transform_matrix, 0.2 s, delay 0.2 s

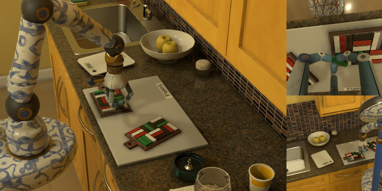R 402 71 49, 0 -1 -100, 58 81 -1, 15, tips 0 -15 132, 14 7 133, -14 7 133. Base. Camera 12 -1372 1056, 27 79 -54, 94 -33 -1
matrix: -0.813 0.582 0.000 0.402 0.582 0.813 -0.007 0.071 -0.005 -0.006 -1.000 0.049; gripper: 0.015; thumb: 0.000 -0.015 0.132; index: 0.014 0.007 0.133; middle: -0.014 0.007 0.133
base: 0.000 0.000 0.000

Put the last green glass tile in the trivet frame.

matrix: -0.613 0.790 -0.002 0.387 0.790 0.613 -0.001 0.112 0.001 -0.002 -1.000 0.048; gripper: 0.012; index: 0.012 0.007 0.132; middle: -0.012 0.007 0.131
